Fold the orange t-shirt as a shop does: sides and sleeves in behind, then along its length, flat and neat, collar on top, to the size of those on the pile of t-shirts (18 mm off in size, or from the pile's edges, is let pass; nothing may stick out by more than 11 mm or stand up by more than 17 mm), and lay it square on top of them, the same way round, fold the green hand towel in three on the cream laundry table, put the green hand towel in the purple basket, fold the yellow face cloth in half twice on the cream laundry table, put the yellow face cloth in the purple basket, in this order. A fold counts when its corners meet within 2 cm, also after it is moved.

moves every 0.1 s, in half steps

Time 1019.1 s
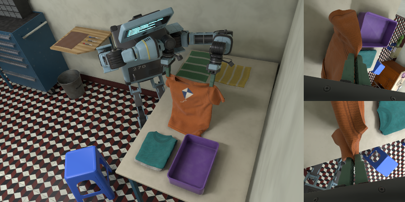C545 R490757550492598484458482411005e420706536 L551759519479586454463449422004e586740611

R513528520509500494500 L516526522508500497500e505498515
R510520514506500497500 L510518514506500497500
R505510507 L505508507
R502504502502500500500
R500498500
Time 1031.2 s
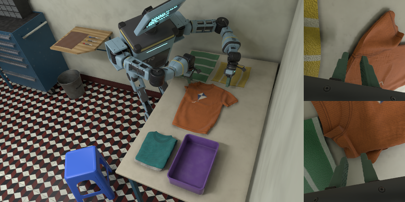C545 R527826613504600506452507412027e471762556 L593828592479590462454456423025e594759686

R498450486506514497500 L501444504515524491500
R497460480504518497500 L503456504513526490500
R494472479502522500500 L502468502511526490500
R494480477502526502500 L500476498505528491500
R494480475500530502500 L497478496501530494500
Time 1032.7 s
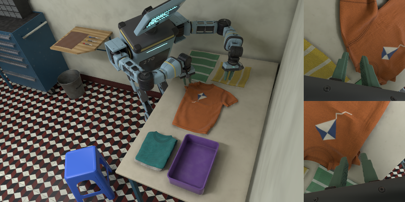C545 R521809586506600505404507473027e455753539 L590809587480597487405477480025e596754671

R484488452500530502500 L489488484499528494500
R484488450498530502500 L491488481501528494500
R481488446498530502500 L491490481501528494500
R480490442500530502500 L489490480499530494500
R480492440500532502500 L488490478499530492500
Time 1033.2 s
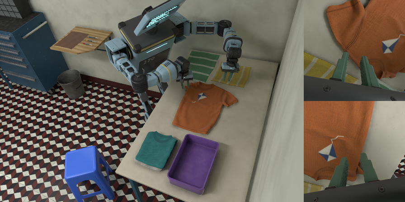C545 R516806571505600503400505502027e446751533 L587806582483598492402483507025e596752663

R480492440500532502500 L488490478499528492500
R480490438500530502500 L486492476499528494500
R477492435500530502500 L486492474499530494500
R477492433498530502500 L488492474499530494500
R477494431498530502500 L485492472501528494500
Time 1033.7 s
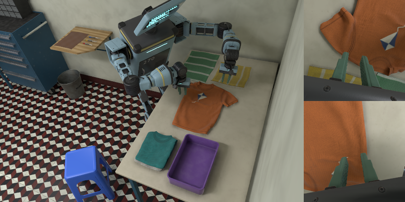C545 R510804554504600501405503531027e435749528 L584804575487599496407489534025e594752654

R476494429500530502500 L485494470501528494500
R474494427500530502500 L485496470499528494500
R474494425500530502500 L483496470499528494500
R473496423498532502500 L483496468499528492500
R473496419498532502500 L482496466499530492500
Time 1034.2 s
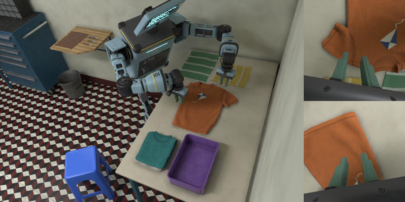C545 R503803533502600500418501557027e425749525 L579803566493600499419495558025e591751644

R470496418500530502500 L482496464499530494500
R470498416500530500500 L482496462499528494500
R470498414500530500500 L482498462499528494500
R473498419500528502500 L482498466501526494500
R476498427498524502500 L485500470501524494500
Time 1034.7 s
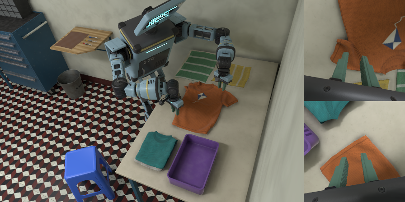C545 R495802510501600501437500578027e418748524 L575802556498600500437499578025e586750633

R481500444498518502500 L488500476499518496500
R485500460498514502500 L491500481498512498500
R492500479500508500500
L500500498500502500500
hold
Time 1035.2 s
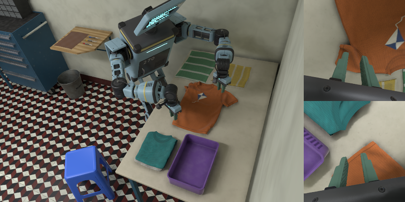C545 R493802503500600501444500583027e418748524 L573802553500600500444500583025e584749629

hold
R500500500
B500497504
B500493511
B500487518
B500482525
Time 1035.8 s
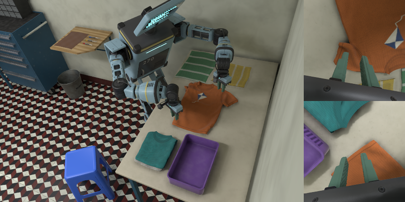C545 R495802502500600500441500581027e419748521 L574802555500600500441500581025e582749631

B500477532
B501473538
B501470543
B501468546
B501466549
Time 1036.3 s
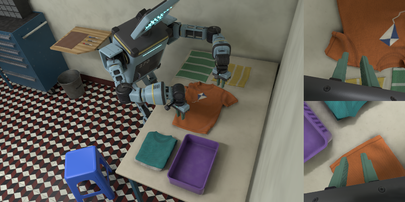C545 R504802502500600500430500571027e427748509 L575802565500600500430500571025e571749642

B501464551
B502464552
B502464551
B501465550
B501467547
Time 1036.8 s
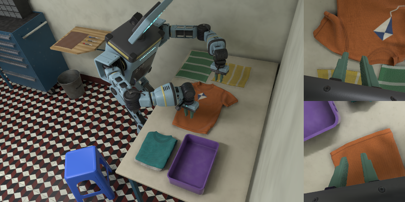C545 R517802503500600500417500556027e439748495 L574802579500600500417500556025e555749654

B501470542
B501474538
B500478532
B500482526
B500487519
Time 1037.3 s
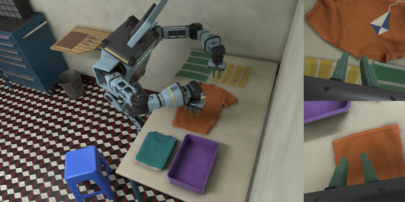C545 R525802505500600500411500545027e450748487 L571802589500600500410500544025e543749660

B500492512
hold
hold
L500502502
R501508496 L503508504
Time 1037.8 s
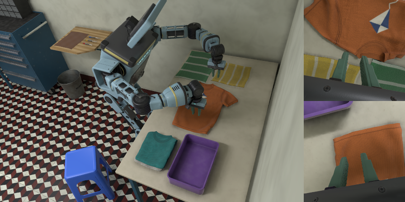C545 R527802506500600500410500543027e451748486 L571802590500600500410500543025e541749661

R503518491 L507516507
R506528489 L512526514
R510534486 L515534518500500500503
R510540484 L517540519
R507544483 L517544517
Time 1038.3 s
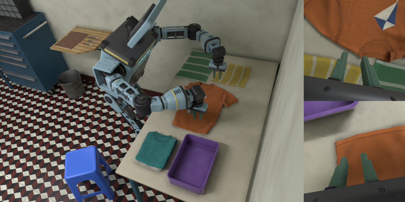C545 R528810503500600500410500543027e452752487 L574810594500600500409500543028e541753663

R506546485 L514548514
R504548487 L512548512
R505548491 L508548509
R503548495 L505548507
R504546497 L503550504
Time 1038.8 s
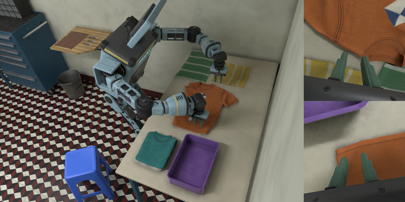C545 R530823500500600500410500543027e453758489 L577823597500600500410500543028e541759664

R502548498 L502548500
R500544500 L500546498
R498540500 L500542500
R500530500 L500532500
R500522500 L500522500
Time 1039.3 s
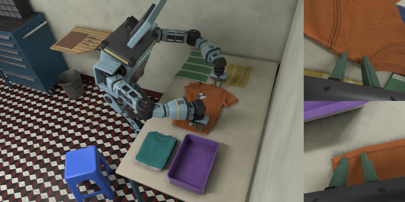C545 R530834500500600500410500543027e454764491 L577834597500600500410500543028e540765662

R500512500 L500512500
hold
R500498500500502500500
hold
hold
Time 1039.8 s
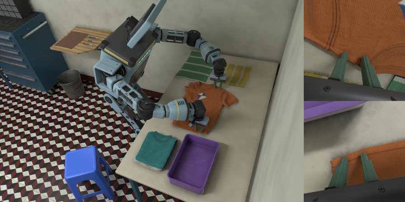C545 R530835500500600500410500543027e454764491 L577836597500600500410500543028e539765662

R502506502 L500504500
R502512502 L500508500
R501514504 L500512498
R500512502 L500510498
R500514502 L498510500
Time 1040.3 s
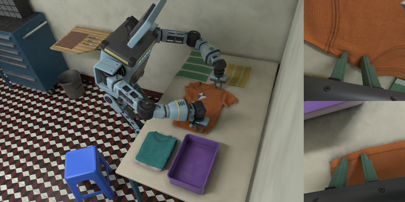C545 R530838500500600500410500543027e455766492 L577838597500600500410500543028e539766662

R500512502 L498510500
R500508502 L500508500
hold
hold
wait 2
R500502500500500500496 L500504500500500500495
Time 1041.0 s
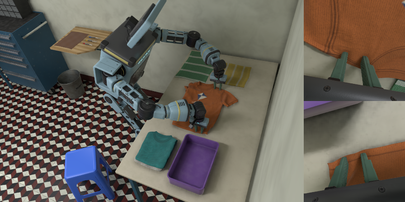C545 R530839501500600500410500543027e455766492 L577839597500600500410500543028e539767662

hold
hold
hold
R502504500500500500496 L500504500500500500496
hold
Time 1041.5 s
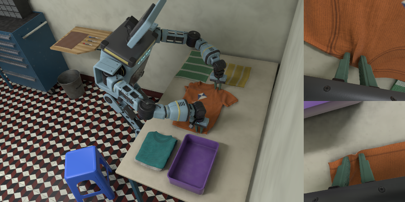C545 R530839501500600500410500543019e455766492 L577839597500600500410500543019e539767662

hold
hold
R500502500500500500496 L500504500500500502496
hold
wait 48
R500504500500500500496 L500506500500500500495
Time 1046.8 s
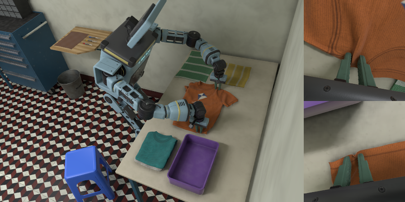C545 R530839501500600500410500544015e455766492 L577839597500600500410500543015e539767661

hold
hold
hold
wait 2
R500504498500500502494 L500504500500500500495
R500504498500500502494 L500504500500500500495
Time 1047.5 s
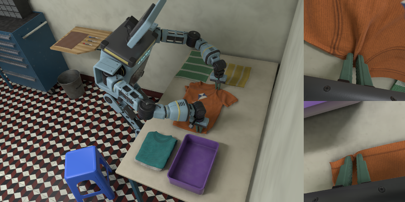C545 R530839501500600500410500544004e455766492 L577839597500600500410500543004e539767662

hold
R500504500
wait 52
R500498500 L500500500
R500490500498498498500 L498492502500500498500
R500482500 L498484502
R498474500499500496500 L498476500500500498500
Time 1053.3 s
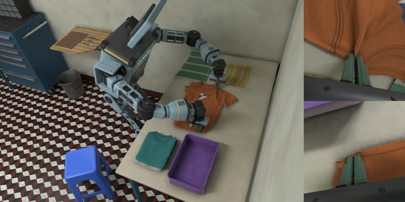C545 R530837501500600499410501543003e455765492 L577837597501600500410501543004e539766663

R498470500499500496500 L500470500497500496500
R500466498497500496500 L498466502
R500466500497500496500 L498466502499500496500
R498468500 L498468502499500496500
R498470500499500496500 L498470500497500496500
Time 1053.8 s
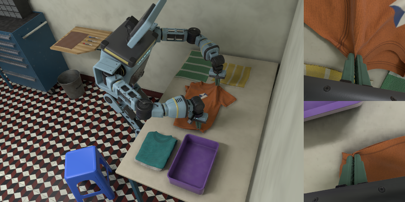C545 R530828501504600498410504543003e452761488 L576828598504600498410505543004e540762666

R500472500 L500472500
R498478500498500498500 L500480502500500498500
R500484500 L500486502
hold
L500496500
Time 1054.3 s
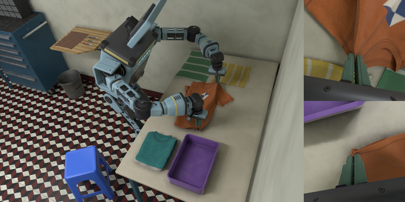C545 R530823501506600497410507543003e451759487 L576823598506600497410507543004e540760668

hold
hold
L500502500
hold
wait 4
R498490500500500498500 L498490500500500498500
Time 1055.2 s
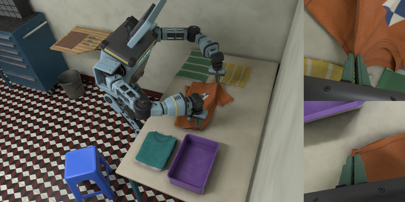C545 R530823501506600497410507543003e451759487 L576823598506600497410507543004e540760668

R494478501499500496500 L496480501497500496500
R492466499497500494500 L494466501497500494500
R490460500497500492500 L492458501497500492500
R492450499496500490500 L492450501496500490500
R491446497494500491500 L490446500496500490500e501470518
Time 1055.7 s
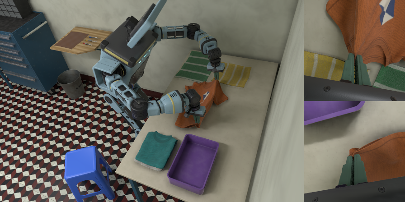C545 R528814501512599495411513543003e446754483 L574814598512599494411513543004e540756672

R491444497494500491500 L492444499494500491500
R491444495494500491500 L494442499494500491500
R495444495494500489500e480470487 L495444497494500489500
R497442494494500487500e482468489 L499444494494500487500
R497444494494500487500 L499444494494500487500
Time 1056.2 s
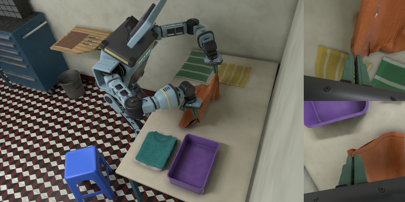C545 R526798499522597489412525541003e441747479 L573798597522597489413525542004e540748677

R499444492493500485500 L499444494493500485500
R498442490493500485500 L501442494493500483500
R499442492491500485500 L501442494491500483500
R499442492491500483500 L499442492491500485500
R501442492491500483500 L501442492491500485500
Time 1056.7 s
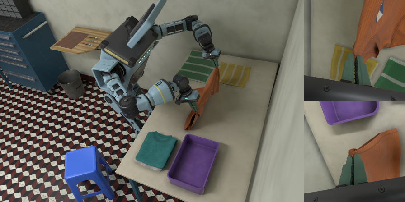C545 R526784498535592483417539539003e435741476 L573784595535592483417539540004e540743679

R501442492491500483500 L501442492491500483500
R500442490491500481500 L503442493491500481500
R502440489491500479500 L503440491491500479500
R504442489491500479500 L505440491491500479500e496474503
R506440489491500479500e483478497 L507440491491498479500
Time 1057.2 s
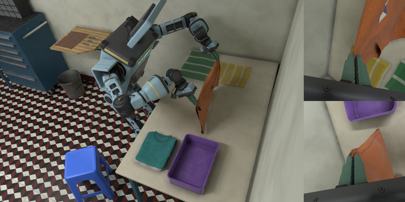C545 R527766495552581475426558535003e430737475 L574766593552582475426558535004e539737681

R506440489491502479500 L506440489491500479500
R507438491489500480500 L506440489489500480500
R507442491489500480500 L508442489488500478500
R510440488488500478500 L511440490488500476500
R512442488488500476500 L513440490488500476500
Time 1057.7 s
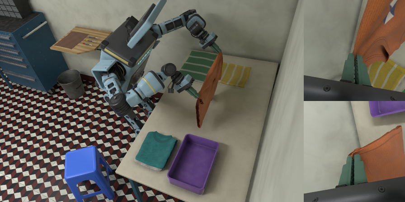C545 R529749492567566468440575528003e426733474 L576749590568566467440575528004e538733682

R512446488490500475500 L514444490490500477500
R513450490490500477500 L513450490491500479500
R511460492491500483500 L511460490491500483500
R507472495494500489500 L509474494494500489500
R504486497 L506486497497500492500
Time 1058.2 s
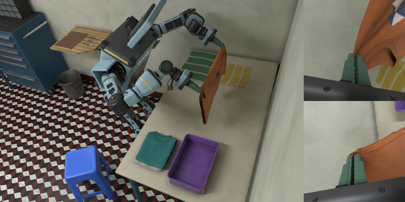C545 R532737489578551463454586522003e424732473 L579737587577551463454586522004e538731681

hold
R500500500
hold
hold
hold
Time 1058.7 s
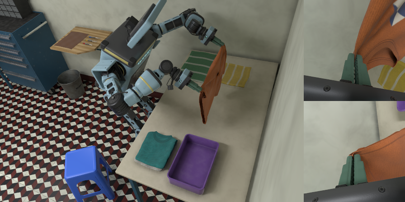C545 R532737489578550463455586522003e424732473 L579737587578550462455587522004e538731681

hold
hold
hold
hold
hold
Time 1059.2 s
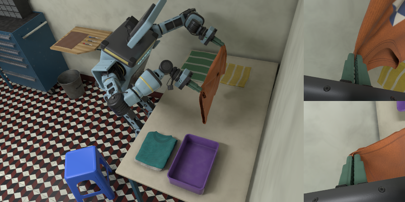C545 R532737489578550463455586522003e424732473 L579737587578550462455587522004e538731681

hold
hold
hold
hold
hold
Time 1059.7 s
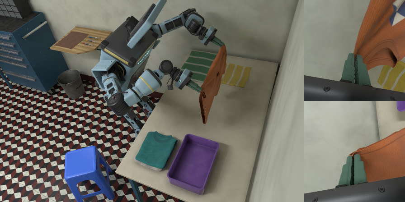C545 R532737489578550463455586522003e424732473 L579737587578550462455587522004e538731681

hold
hold
hold
hold
hold
hold
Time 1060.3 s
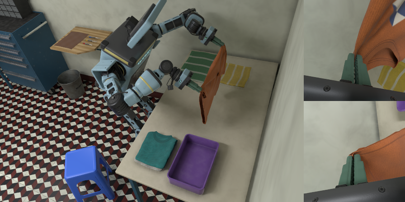C545 R532737489578550463455586522003e424732473 L579737587578550462455587522004e538731681

R500512500500500502500 L498512502501500504500
R498524500501500504500 L496524503503500506500
R492538503503500508500 L495536505503500508500
R487544506506500509500e493506497 L489544506504500510500e501504506
R479546509506500511500e491504497 L480546511506500511500e499504508
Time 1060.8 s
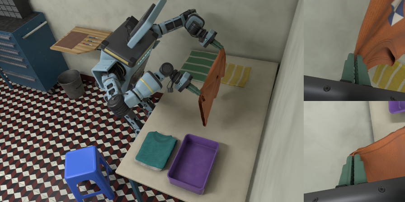C545 R531745490575555464450583524003e424734473 L578745588575555464450583524004e538733683

R470542515506500513500 L470542517508500513500
R459542521507500515500 L461542523509500515500
R454538526507500515500 L452538526507500515500
R450538528509500517500 L448538529507500515500
R448538529509500517500 L450536528509500517500
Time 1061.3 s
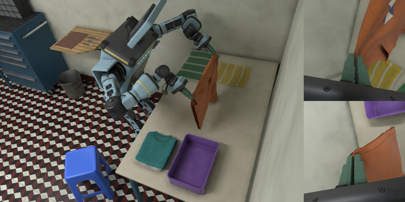C545 R519755496567567468439574529003e419736471 L566756594567567467440574529004e537735687

R452536526509500517500 L452536528511500516500
R453538524509500519500 L452538526509500519500
R451538524509500519500 L453538524509498519500
R451538524509500519500e488500498 L453538524509498519500
R453538524509500519500e488498498 L451538524509500519500
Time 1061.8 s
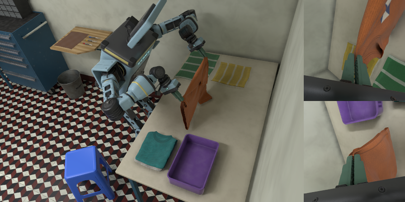C545 R506766503555580474428561534003e415737470 L553766601555580474428561534004e537737689

R453538524509500519500 L452538526509500519500
R451538524509500521500 L454538526509500519500
R453540522509500521500 L454540526511500520500
R453538524509500521500 L453538524511500520500e499502506
R453538524509500521500 L453538524509500521500
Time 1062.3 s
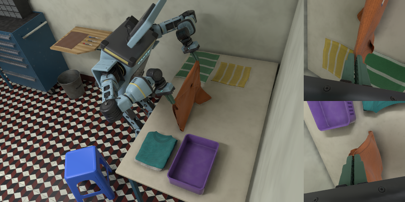C545 R493776509539590482419543539003e413739470 L540777608539590481419543539004e536739692

R453540524509500521500 L453538524509500521500
R453540524509500521500 L453540524511500520500
R453540524509500521500 L453542524512500522500
R455540524511500520500e496506501 L455540524510500523500
R459538523509500521500 L459536523509500519500
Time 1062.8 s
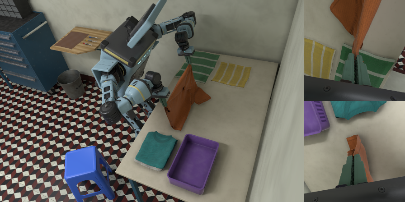C545 R480787516521597490412523542003e411742469 L527787614520597490412522542004e536743693

R463532520509500517500 L463532520509500517500
R470526515506500513500 L470526515506500513500
R479518509506500509500 L479518509506500509500
R491508506503500506500 L491508506
L496502503
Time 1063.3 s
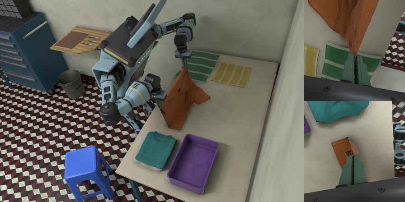C545 R473793519510599496410511543003e411744469 L520793617510599496410511543004e536745693

R500500500
L500500500500500502500
hold
hold
hold
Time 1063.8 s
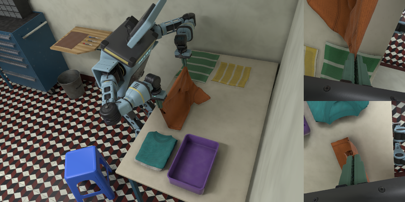C545 R473793519509599495410510543003e411744469 L520793618509599496410510543004e536745694

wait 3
L502500500
R508498497 L508500497
R515498493500500502500 L515498491
R524500488 L524498488
R532500485500500502500 L530500485500500502500
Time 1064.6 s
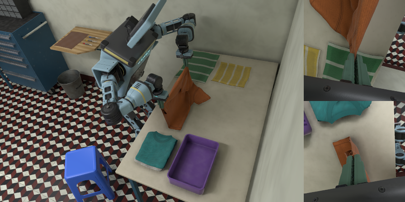C545 R476793518509600496410510543003e413744469 L523793616509599496410510543004e536746693

R536500482503500504500 L534502482501500504500
R536504482503500504500 L535504480503500504500e506494487
R535512480503500504500 L535512480503500506500e507500479
R533520480503500506500e523502504 L533518480503500506500e505508483
R532526483503500506500 L532528483503500506500
